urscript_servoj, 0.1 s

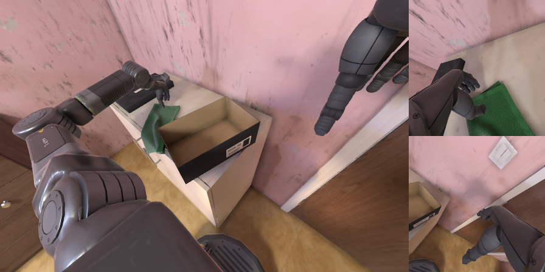R joints 141 11 -79 104 -83 100 -86, 366 52 343, 0 0 -100, 100 0 0, 96, tips 15 -12 123, 21 106 124, 4 106 125, -13 107 122, -28 104 102. L joints -47 80 58 90 67 -60 30, 411 662 49, -3 -2 -100, -82 -57 4, 44, tips 15 -17 124, 21 -76 126, 4 -76 125, -13 -77 122, -28 -78 109. Torso joints 185. Camera 131 61 483, 41 50 -76, 68 -72 -11
servoj([2.4547, 0.1849, -1.3771, 1.8123, -1.4447, 1.7513, -1.4951]) # right
rq_move(0) # right
set_thumb([0.015, -0.012, 0.123]) # right
set_index([0.021, 0.106, 0.124]) # right
set_middle([0.004, 0.106, 0.125]) # right
set_ring([-0.013, 0.107, 0.122]) # right
set_little([-0.028, 0.104, 0.102]) # right
servoj([-0.8254, 1.3893, 1.0206, 1.5658, 1.1780, -1.0533, 0.5182]) # left
rq_move(139) # left
set_thumb([0.015, -0.017, 0.124]) # left
set_index([0.021, -0.076, 0.126]) # left
set_middle([0.004, -0.076, 0.125]) # left
set_ring([-0.013, -0.077, 0.122]) # left
set_little([-0.028, -0.078, 0.109]) # left
set_torso([0.185])

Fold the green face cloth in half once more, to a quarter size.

servoj([-0.8265, 1.3932, 1.0182, 1.5616, 1.1774, -1.0512, 0.5210]) # left
set_thumb([0.015, -0.018, 0.124]) # left
set_little([-0.028, -0.079, 0.109]) # left
